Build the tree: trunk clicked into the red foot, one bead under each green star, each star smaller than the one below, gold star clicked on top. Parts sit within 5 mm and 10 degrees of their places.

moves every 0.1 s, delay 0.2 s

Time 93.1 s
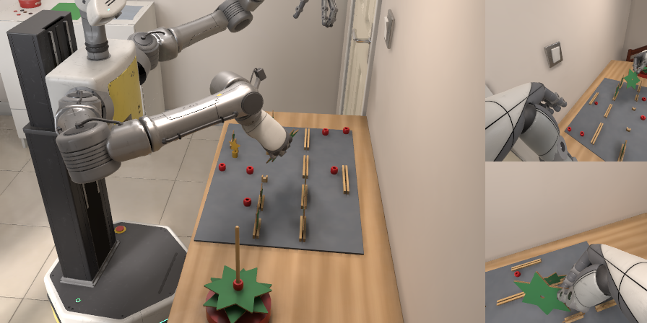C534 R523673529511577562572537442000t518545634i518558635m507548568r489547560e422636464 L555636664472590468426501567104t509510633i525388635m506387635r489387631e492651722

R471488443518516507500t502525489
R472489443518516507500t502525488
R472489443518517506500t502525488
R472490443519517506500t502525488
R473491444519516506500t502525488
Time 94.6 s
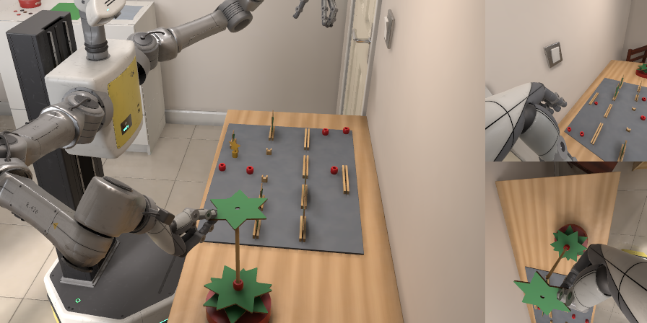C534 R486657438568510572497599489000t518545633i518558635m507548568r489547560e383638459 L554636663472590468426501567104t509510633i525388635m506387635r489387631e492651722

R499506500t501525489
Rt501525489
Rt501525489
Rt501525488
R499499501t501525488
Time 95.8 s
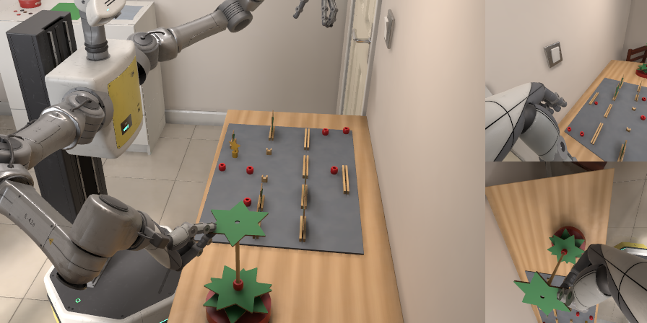C534 R486661435571508570494600494000t518545634i518558635m507548568r489547560e384639458 L554636663472590468426500567104t509510633i525388635m506387635r489387631e492651722

R499507501t501524489
R499507501t501524489
R499506501t501524489
Rt501524489
Rt501524489
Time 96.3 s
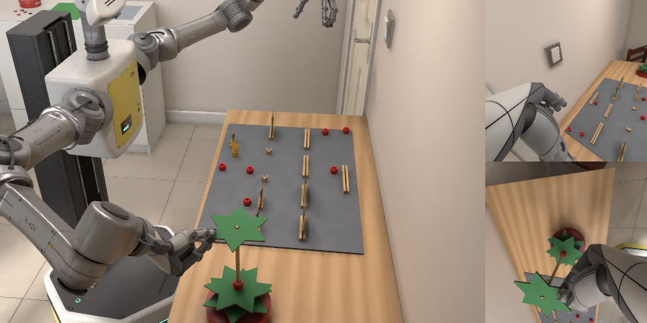C534 R486665435571508570495600494000t518545634i518558635m507548568r489547560e384640458 L554636663472590468426500567104t509510633i525388635m506387635r489387631e492651722

R499498502t501524489
Rt501524489
R499505501t501524489
R499518501t501524489
R499531501t500524489
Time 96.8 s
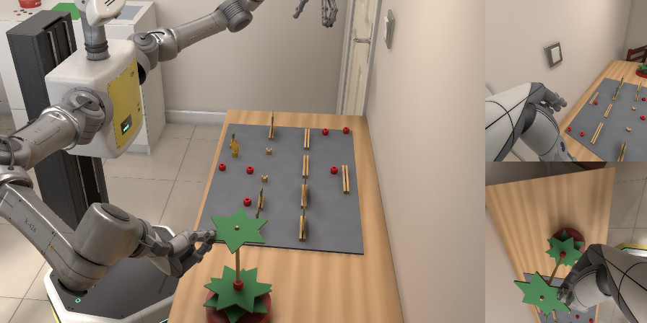C534 R486666435571508570495600494000t518545634i518558635m507548568r489547560e383640458 L554636663472590468426500567104t509510633i525388635m506387635r489387631e492651722

R499539501t500524489
R499542501t500524489
R499542501t500524489e506506498
R499538501t500524489
R500530502t500524489
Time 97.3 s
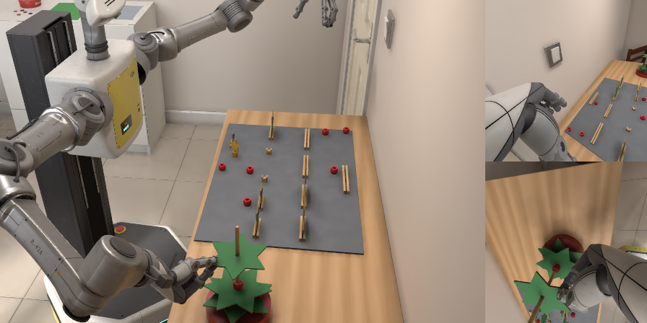C534 R486685435571508570495600495000t518545634i518558635m507548568r489547560e383642458 L554636663472590468426500567104t509510633i525388635m506387635r489387631e492651722

R498523501t500524489
R499515501t500524489
R499510502t500513495i503486494
Rt500501500i500499500
R499500501t500499500i499500500
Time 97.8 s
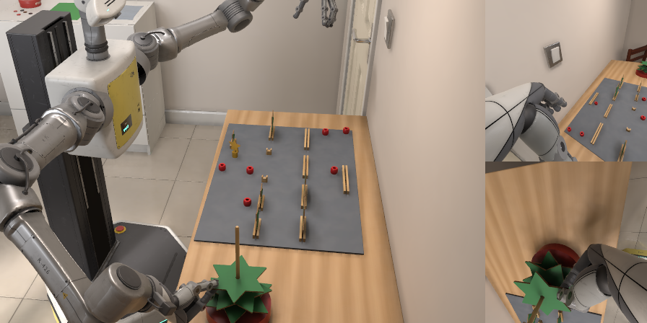C534 R486699435571508570495600494000t518545634i518558635m507548568r489547560e385645457 L554636663472590468426500567104t509510633i525388635m506387635r489387631e492651722

Ri499500500
Rt500500499i500500499
Rt500500499i500501499
Rt499496499i499505499m500500501
Rt499494500i499506500m500498504r500498505
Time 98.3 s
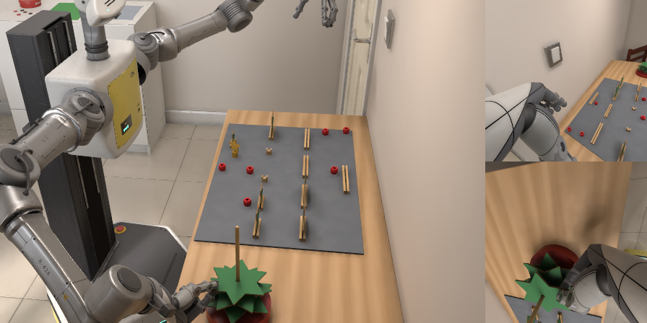C534 R486700435571508570495600494000t517542634i518560635m507548568r489547560e385645457 L554636663472590468426500567104t509510633i525388635m506387635r489387631e492651722

Rm500499508
Ri500502501m500500505r500499506
Rt500499501m500500503r500499506
R500498503i500499500m500500502r500499505
Rr500499504
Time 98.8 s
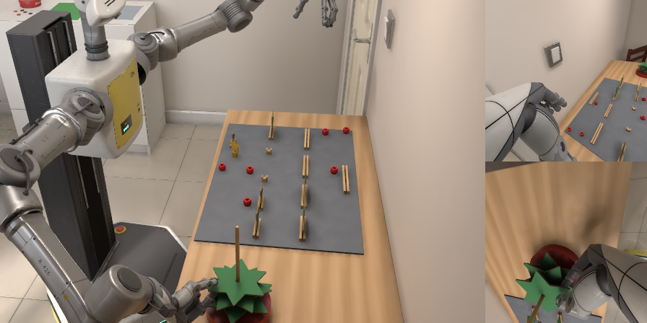C534 R486700435571508570495600494004t516537634i517566636m507547575r489545566e385645457 L554636663472590468426500567104t509510633i525388635m506387635r489387631e492651722

Rm500500502
R499499502m500500502
Rm500500502
R498499501t500499500i500501500m500500502
R493498497t499495500i499505500m500500502
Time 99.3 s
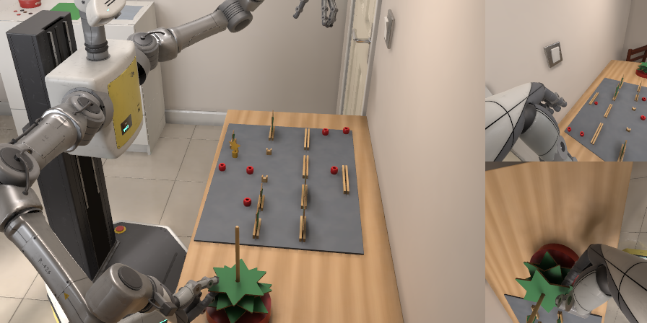C534 R486699436571508570494600494004t516536634i517565635m507547577r489544571e385645457 L554636663472590468426500567104t509510633i525388635m506387635r489387631e492651722

R486496493t499492500i499508500
R481492496496496499500t499492500i499508500
R479487504490492497500
R482484518485487495500i500502500
R487483532482484493500
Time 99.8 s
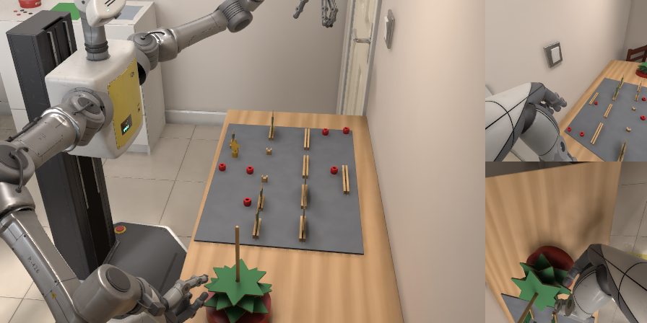C534 R480698434568510572496599490016t515528634i516573635m507547580r489544571e383644457 L554636663472590468426500567104t509510633i525388635m506387635r489387631e492651722

R493485543481482492500
R498486549481481492500
R503488554482480492500
R506490558483479492500
R509492560483479492500
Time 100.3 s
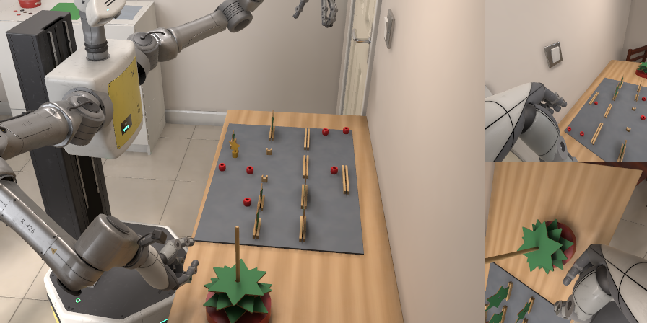C534 R474691455547529584518590460017t515527634i516574635m507547580r489544571e371634463 L554636664472590468426500567104t509510633i525388635m506387635r489387631e492651722

R511494561484479491500
R513496561486479491500
R515497561487480491500
R518499561487480490500
R519501561487480490500
